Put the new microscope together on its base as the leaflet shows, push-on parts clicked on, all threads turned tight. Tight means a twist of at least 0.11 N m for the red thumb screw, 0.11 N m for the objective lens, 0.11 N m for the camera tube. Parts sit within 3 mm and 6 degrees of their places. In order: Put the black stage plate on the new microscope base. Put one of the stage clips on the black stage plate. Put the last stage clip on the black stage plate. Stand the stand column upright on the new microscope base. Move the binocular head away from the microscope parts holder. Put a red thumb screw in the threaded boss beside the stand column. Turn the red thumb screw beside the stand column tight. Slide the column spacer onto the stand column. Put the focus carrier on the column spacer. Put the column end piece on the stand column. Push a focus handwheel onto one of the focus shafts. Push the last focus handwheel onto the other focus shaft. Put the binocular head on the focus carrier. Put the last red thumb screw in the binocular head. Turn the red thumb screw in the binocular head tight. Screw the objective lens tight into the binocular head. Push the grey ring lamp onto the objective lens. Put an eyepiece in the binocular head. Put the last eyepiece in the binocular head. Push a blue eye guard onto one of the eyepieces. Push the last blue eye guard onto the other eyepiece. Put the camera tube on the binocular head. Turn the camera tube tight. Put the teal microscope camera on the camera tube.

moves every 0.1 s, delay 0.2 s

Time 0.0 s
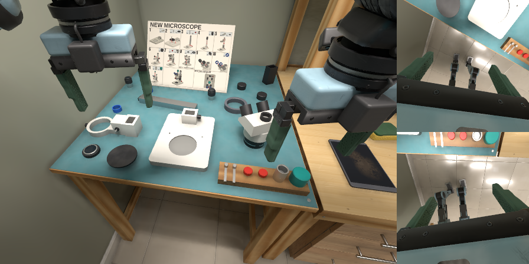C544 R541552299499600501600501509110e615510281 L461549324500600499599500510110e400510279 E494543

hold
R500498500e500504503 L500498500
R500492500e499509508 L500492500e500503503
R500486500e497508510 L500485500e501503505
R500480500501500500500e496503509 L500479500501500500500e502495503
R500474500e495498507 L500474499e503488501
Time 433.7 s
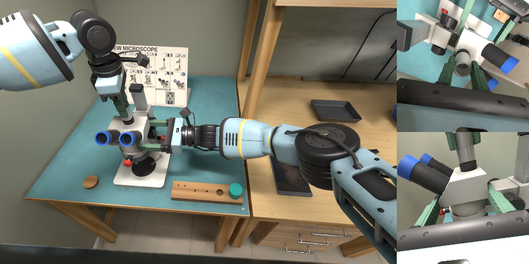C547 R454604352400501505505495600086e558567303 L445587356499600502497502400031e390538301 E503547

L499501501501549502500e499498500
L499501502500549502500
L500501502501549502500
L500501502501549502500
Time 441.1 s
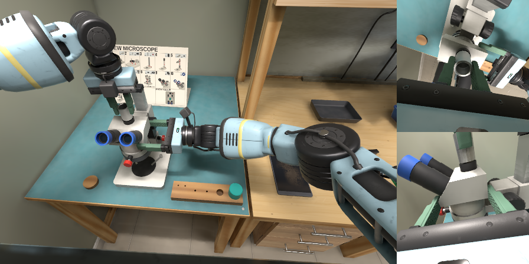C547 R454604352400501505505495600086e558567303 L445587355499600502598501479031e390539301 E503547

L501500501501552502500
L501500501500553502500
L501500501500553502500e500498500
L501500501501552502500
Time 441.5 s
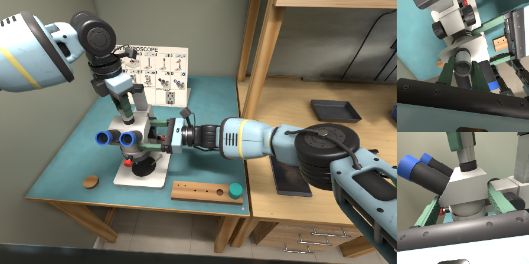C547 R454604352400501505505495600086e558567303 L444588356499600502562502422031e390539301 E503547

L502500500501552502500
L502500500500552502500
L502500500500552502500e500498500
L502500500500553502500
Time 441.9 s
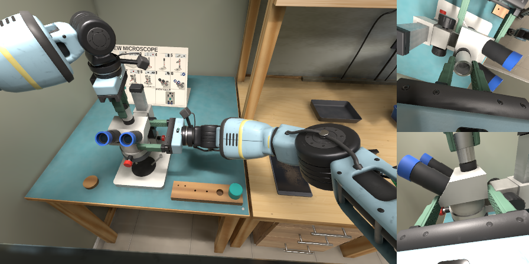C547 R454604352400501505505495600086e559567303 L444588355499600502488502401031e390539300 E503547

L502500500500553502500
L501500500500553502500e500499499
L501500499500552501500
L501500499500552502500
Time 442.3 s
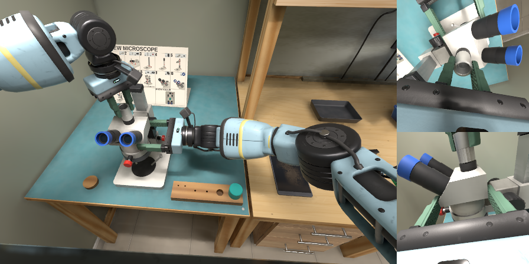C547 R454604352400501505505495600086e559567303 L444588356499600503416501446031e390538301 E503547

L501500499500553502500
L501500499500553502500e499498500
L501500499500552502500
L501500499500540501500
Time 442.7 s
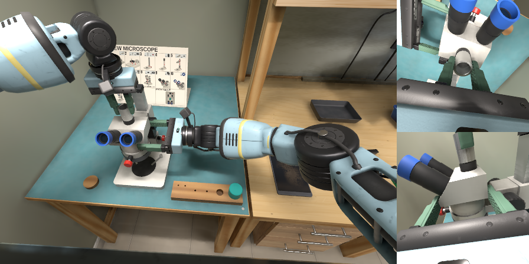C547 R454604352400501505505495600086e558567303 L445588356499600503401499513031e390538300 E503547

L500499499500520500500
hold
hold
L500500499500500500511
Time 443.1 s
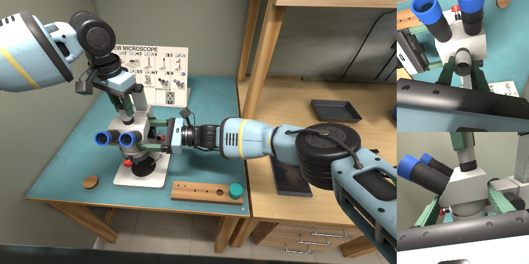C547 R454604351400501505505495600086e558567303 L445587355500600503412498548031e390538300 E503547

hold
hold
hold
hold
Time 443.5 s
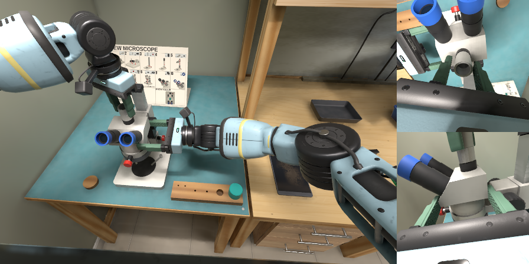C547 R454604352400501505505495600086e558567303 L445587355500600503412498548042e390538300 E503547

hold
L500500500500496500500
L500500500500478499500
L501500500500459498500e501498500
L500500500500450498500
L500500501500448498500
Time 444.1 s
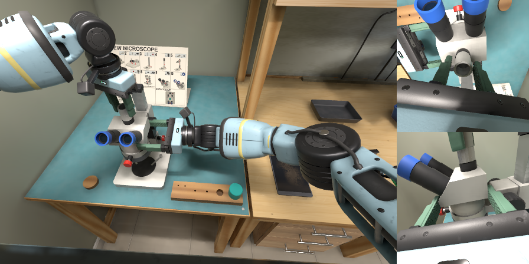C547 R454604352400501505505495600086e558567303 L445588355500600503404499527042e390538300 E503547

L500502500499448498500
L500500500500448498500e500498501
L500499500500447498500
L500499500500448498500
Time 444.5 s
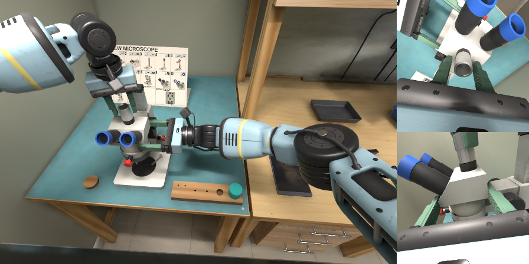C547 R454604352400501505505495600086e558567303 L445588356500600503413501451042e390539300 E503547

L500499500500448498500e501498500
L500501500500448498500
L500500500500448498500
R500500500500500500500 L500501499499448498500
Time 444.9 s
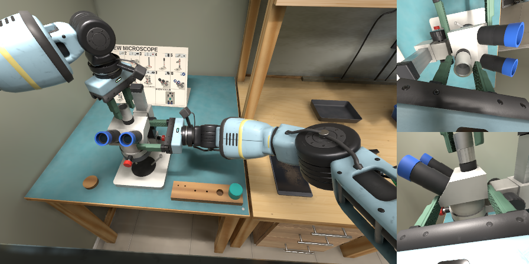C547 R454604352400501505505495600086e558567303 L445588356499600503473503404042e390538300 E503547

L500500500500448498500e501498501
L500500500500448498500
L500499500500448498500
L500500500500448498500e500499500
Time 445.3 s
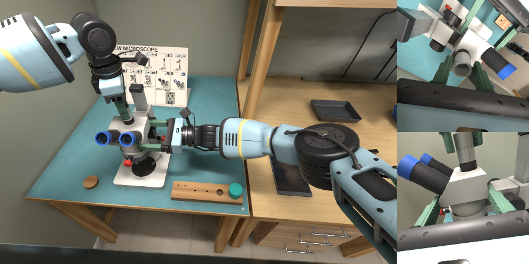C547 R454604352400501505505495600086e558567303 L445588356499600503549503413042e390538300 E503547

L500500500500448498500
L500500500500447498500
L500500500500448498500e500499500
L500500500500448498500
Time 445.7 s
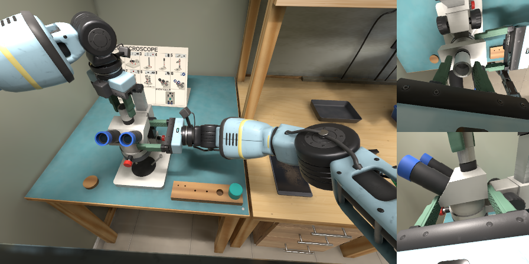C547 R454604352400501505505495600086e558567303 L445588355499600503596502474042e390538300 E503547

L500500500500448498500
L500500500500447498500
L501500500500448498500e500498500
L500500500500448498500
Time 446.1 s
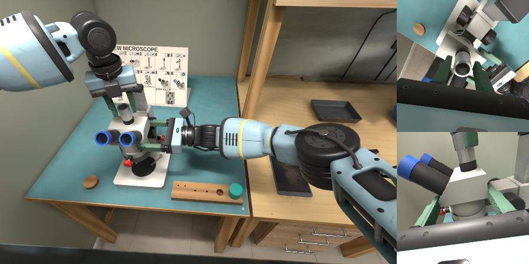C547 R454604352400501505505495600086e558567303 L445588355499600502587500550042e390539301 E503547

L500500500500448498500
L500500500500448498500e499499499
L500500500500448498500
L500500500500451498500
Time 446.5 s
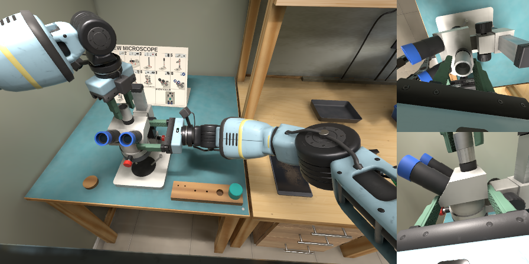C547 R454604352400501505505495600086e558567303 L445588355499600502526498597042e390538300 E503547

L500501500500469499500
L500500500500489500500
hold
hold
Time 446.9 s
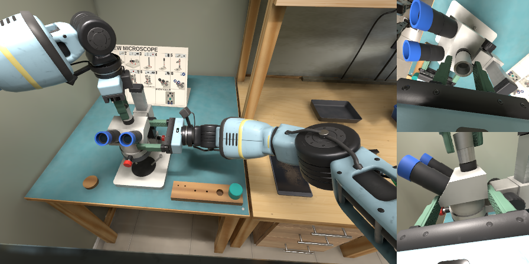C547 R454604352400501505505495600086e558567303 L445588355499600502470498595042e390538300 E503547

L500500500500500500484
hold
hold
hold
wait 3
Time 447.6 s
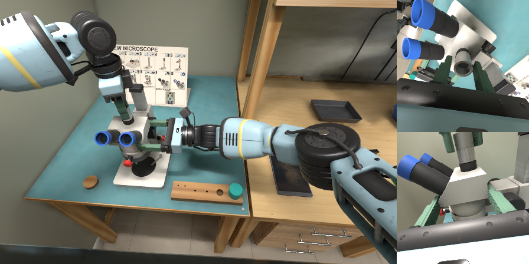C547 R454604352400501505505495600086e558567303 L445588355499600502470498595032e390538300 E503547

hold
L500500500500504500500
L500500500500522500500
L500500500500541501500e499498499
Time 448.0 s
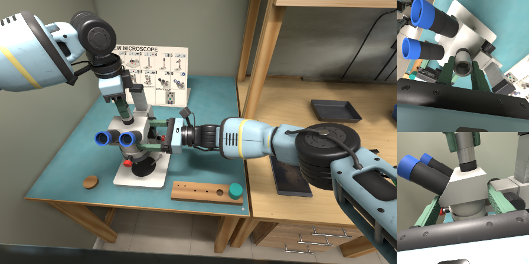C547 R454604352400501505505495600086e558567303 L445588355499600502472498596031e390538300 E503547

L500500500500550502500
L500500500500552502500
L500500500500553501500e499499499
L500500500500553502500
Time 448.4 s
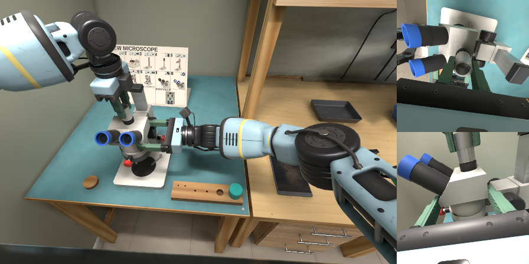C547 R454604352400501505505495600086e558567303 L445588355499600502530498595031e390538300 E503547

L500500500500552502500
L500500500500552502500
L500500501500552502500e500499500
L501500501500553502500
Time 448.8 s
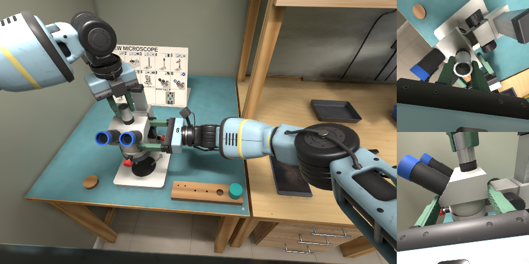C547 R454604352400501505505495600086e558567303 L445588355499600502589500546031e390539300 E503547

L501500501500552502500
L501500501500552502500e501499500
L501500500500552502500
L501500500500553502500
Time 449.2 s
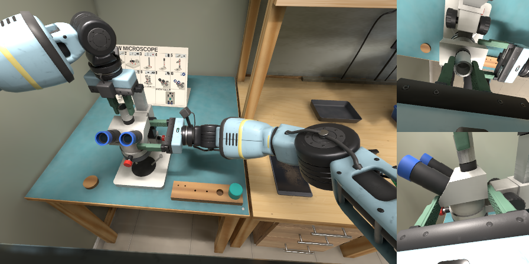C547 R454604352400501505505495600086e558567303 L445588355499600502595502470031e390538300 E503547

L501500500500552502500
L501500500500552502500e501498501
L501500500500552502500
L501500500500553502500
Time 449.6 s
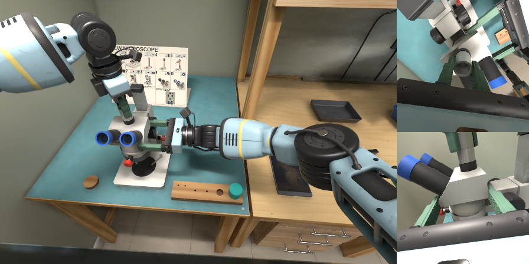C547 R454604352400501505505495600086e558567303 L444588356499600503546503411031e390539300 E503547

L501499500500553502500
L502499500500552502500e501497501
L502499500500552502500
L501499500500553502500
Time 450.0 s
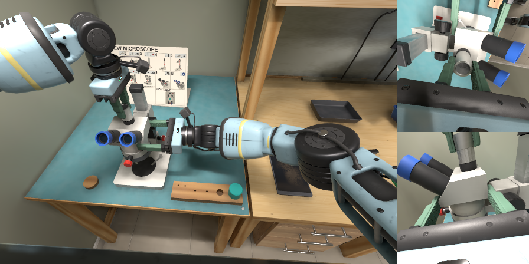C547 R454604352400501505505495600086e558567303 L444588356499600502460502408031e390538300 E503547

L501499499500553502500
L501499499501552502500e499498499
L501499499501552502500
L501499499500553502500
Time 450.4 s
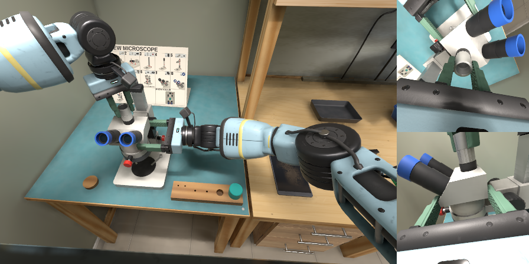C547 R454604351400501505505495600086e558567303 L445588355499600502411501455031e390538300 E503547

L501499500500552502500e501499500
L501499500500548502500
L501499499500530501500
L500499499500511500500
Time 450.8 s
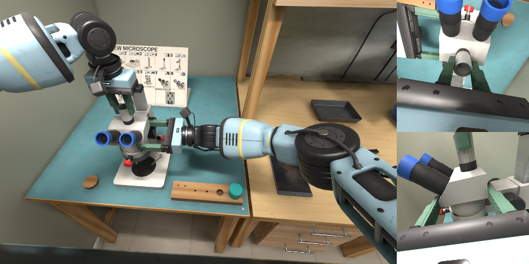C547 R454604352400501505505495600086e558567303 L445588356499600502405499531031e390539300 E503547

hold
hold
L501499499500500500511
hold
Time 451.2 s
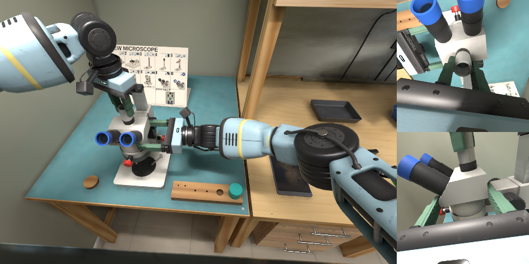C547 R454604352400501505505495600086e558567303 L445588356499600502412499548031e390539300 E503547

hold
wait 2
L499501500
L499501500500496500500
L500501500500477499500
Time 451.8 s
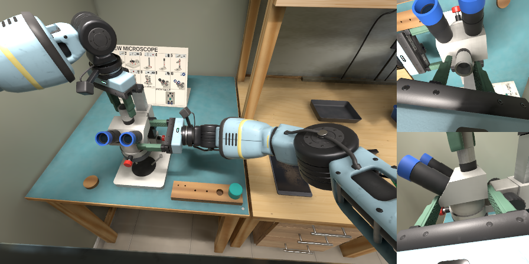C547 R454604352400501505505495600086e558567303 L445588356500600502412499548042e390539301 E503547

L500500500500458498500e499498500
L500500500500449498500
L500499500500446498500
L500499501500446499500
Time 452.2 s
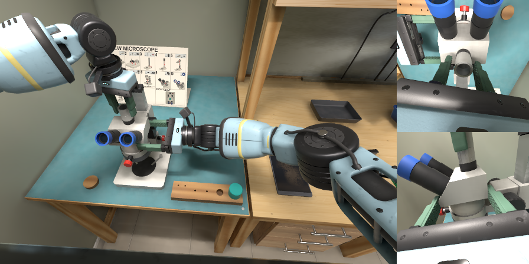C547 R454604352400501505505495600086e558567303 L445588355500600502400500507042e390539300 E503547

L500500501500447499500e501497500
L501500500500447498500
L500500500500446498500
L500501500500446498500
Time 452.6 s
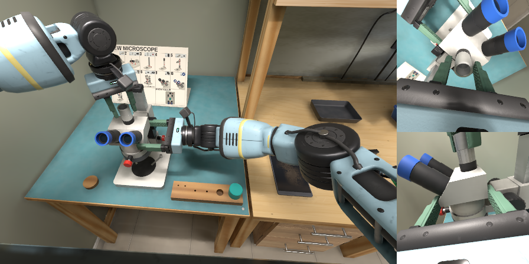C547 R454604352400501505505495600086e558567303 L445588356499600503426501433042e390538300 E503547

L500500500500447498500e500498500
L500500499500447498500
L500499500500447498500
L500500500500447498500
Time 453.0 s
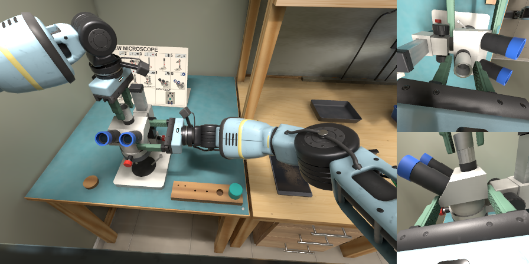C547 R454604352400501505505495600086e558567303 L445588356499600503497503400042e390538300 E503547

L500500500500447498500e500498500
L500500500500446498500
L500500500500447498500
L500500500500447498500e500499500
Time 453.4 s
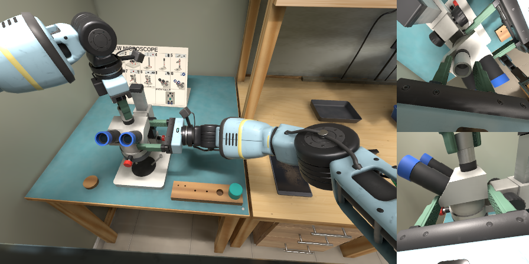C547 R454604352400501505505495600086e558567303 L445588355499600503570503429042e390538300 E503547

L500500500500447498500
L500500500500447498500
L500500500500447498500e500499500
L500500500500446498500
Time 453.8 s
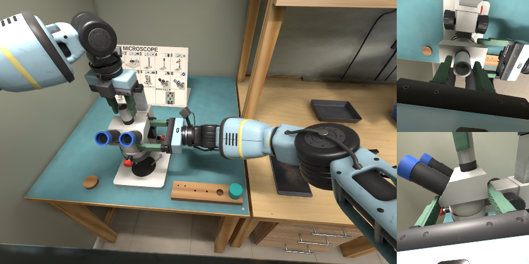C547 R454604352400501505505495600086e558567303 L445588355499600502600501501042e390539301 E503547

L500500500500446498500
L500500500500447498500
L500500500500447498500e499498499
L500500500500447498500
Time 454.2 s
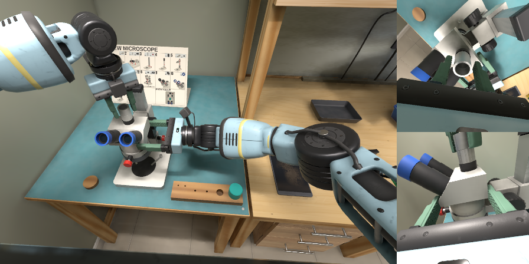C547 R454604352400501505505495600086e558567303 L445588355499600502568499573042e390539301 E503547

L500499500500450498500
L500500500500469499500
L500500500500489499500
hold
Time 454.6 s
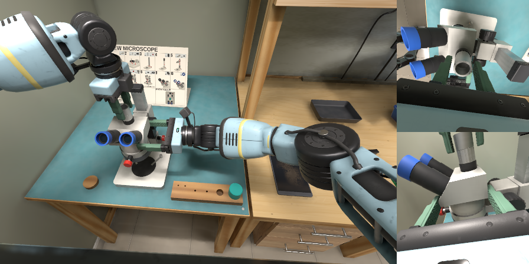C547 R454604352400501505505495600086e558567303 L445588355499600502501498600042e390539301 E503547

hold
L500500500500501500495
hold
L500500500500500501495
